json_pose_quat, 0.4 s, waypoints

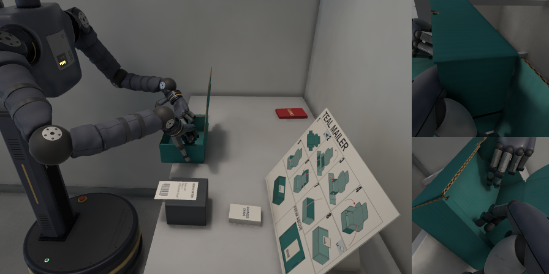R 556 -120 791, 36 -2 -93, 4 100 -1, 70, tips 15 4 124, 24 89 126, 6 89 125, -10 40 66, -22 39 59. L 562 89 774, 74 -8 -67, 10 99 0, 65, tips 15 -7 124, 24 -87 125, 6 -87 125, -10 -40 66, -21 -39 60. Base. Camera 663 -1011 1380, -4 86 -51, 100 4 -1
{"right": {"position": [0.556, -0.120, 0.791], "rotation": [0.186, 0.018, 0.982, -0.008], "gripper": 0.070, "thumb": [0.015, 0.004, 0.124], "index": [0.024, 0.089, 0.126], "middle": [0.006, 0.089, 0.125], "ring": [-0.010, 0.040, 0.066], "little": [-0.022, 0.039, 0.059]}, "left": {"position": [0.562, 0.089, 0.774], "rotation": [0.404, 0.047, 0.913, -0.023], "gripper": 0.065, "thumb": [0.015, -0.007, 0.124], "index": [0.024, -0.087, 0.125], "middle": [0.006, -0.087, 0.125], "ring": [-0.010, -0.040, 0.066], "little": [-0.021, -0.039, 0.060]}, "base": [0.000, 0.000, 0.000]}

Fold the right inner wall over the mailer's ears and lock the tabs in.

{"right": {"position": [0.553, -0.122, 0.792], "rotation": [0.180, 0.017, 0.983, -0.010], "gripper": 0.071, "thumb": [0.015, 0.003, 0.124], "index": [0.024, 0.090, 0.126], "middle": [0.006, 0.090, 0.125]}, "left": {"position": [0.562, 0.088, 0.778], "rotation": [0.407, 0.047, 0.912, -0.023], "gripper": 0.064, "thumb": [0.016, -0.007, 0.124]}}
